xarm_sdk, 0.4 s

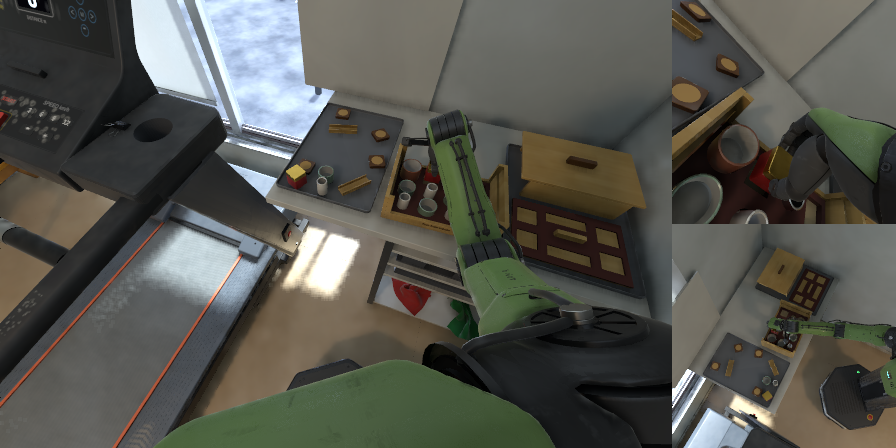R 592 -438 80, -10 -16 -98, 84 -55 1, 39, tips 15 19 124, 23 73 125, 6 73 125, -10 44 56. Base. Camera 118 -19 650, 52 -14 -84, -26 -97 0
arm.set_servo_cartesian([591.8, -438.0, 80.4, 179.7, 11.0, 56.9])
arm.set_gripper_position(344)
arm.move_thumb(14.5, 19.4, 124.2)
arm.move_index(23.4, 73.1, 125.4)
arm.move_middle(6.1, 73.3, 125.5)
arm.move_ring(-10.0, 43.7, 55.5)
base.move(0.0, 0.0, 0.0)

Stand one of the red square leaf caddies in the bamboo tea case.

arm.set_servo_cartesian([588.6, -435.6, 74.9, 179.2, 10.9, 57.3])
arm.set_gripper_position(216)
arm.move_thumb(16.0, 37.4, 120.2)
arm.move_index(22.5, 64.2, 123.4)
arm.move_middle(5.5, 64.4, 122.2)
